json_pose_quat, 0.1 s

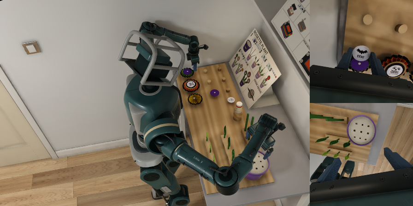R 449 -257 301, -5 10 -99, 36 -92 -11, 110. L 344 533 86, 1 1 -100, -1 -100 -1, 43. Base. Camera 6 -1004 1609, 2 65 -76, 98 -15 -10
{"right": {"position": [0.449, -0.257, 0.301], "rotation": [0.056, -0.981, -0.186, 0.014], "gripper": 0.110}, "left": {"position": [0.344, 0.533, 0.086], "rotation": [0.004, -1.000, 0.006, -0.004], "gripper": 0.043}, "base": [0.000, 0.000, 0.000]}

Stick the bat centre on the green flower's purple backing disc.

{"right": {"rotation": [0.055, -0.981, -0.186, 0.014]}, "left": {"position": [0.306, 0.529, 0.083], "rotation": [0.003, -1.000, 0.005, -0.003], "gripper": 0.041}}
